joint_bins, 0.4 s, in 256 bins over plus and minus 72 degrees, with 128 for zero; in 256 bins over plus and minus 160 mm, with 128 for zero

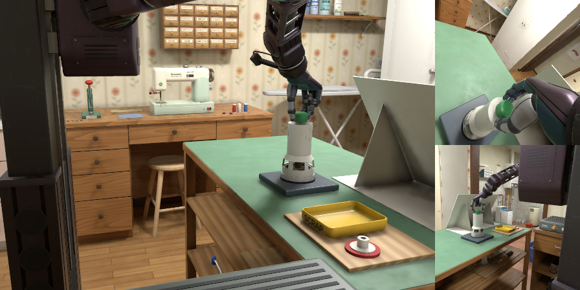R joints 105 39 -125 115 52 -40 68, 494 -67 176, -1 0 -100, 87 50 -1, 35, tips 13 15 105, 20 63 105, 6 63 105, -8 34 56, -18 33 49. Torso joints 765. Base. Camera 93 -977 334, 21 95 -23, 98 -21 0

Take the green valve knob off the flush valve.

127 104 132 125 139 71 209 114 128 128 128 128 128 128 128 128 128 128 128 128 128 128 128 128 128 128 128
